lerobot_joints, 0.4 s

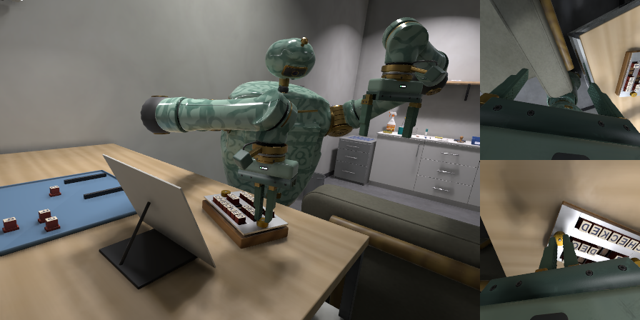R joints 111 34 -86 91 -127 117 55, 584 -170 57, 0 0 -100, -61 -79 0, 12. L joints 143 32 -97 93 164 -124 106, 511 143 232, 0 0 -100, 0 -100 0, 110. Torso joints 162. Base. Camera 1079 -331 301, -95 20 -24, 19 98 6
{"right_j1.pos": 110.8, "right_j2.pos": 34.3, "right_j3.pos": -86.2, "right_j4.pos": 90.6, "right_j5.pos": -126.9, "right_j6.pos": 117.4, "right_j7.pos": 54.6, "right_grip.pos": 11, "left_j1.pos": 142.9, "left_j2.pos": 31.6, "left_j3.pos": -97.4, "left_j4.pos": 93.5, "left_j5.pos": 163.7, "left_j6.pos": -123.7, "left_j7.pos": 105.6, "left_grip.pos": 100, "t1.pos": 162.5, "forward.pos": 0.0, "left.pos": 0.0, "turn_left.pos": 0.0}

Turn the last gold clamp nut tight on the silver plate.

{"right_j1.pos": 105.3, "right_j2.pos": 33.7, "right_j3.pos": -79.4, "right_j4.pos": 90.2, "right_j5.pos": -134.9, "right_j6.pos": 123.4, "right_j7.pos": 104.2, "right_grip.pos": 11, "left_j1.pos": 142.9, "left_j2.pos": 31.6, "left_j3.pos": -97.4, "left_j4.pos": 93.2, "left_j5.pos": 163.8, "left_j6.pos": -123.8, "left_j7.pos": 105.5, "left_grip.pos": 100, "t1.pos": 162.0, "forward.pos": 0.0, "left.pos": -0.1, "turn_left.pos": 0.0}
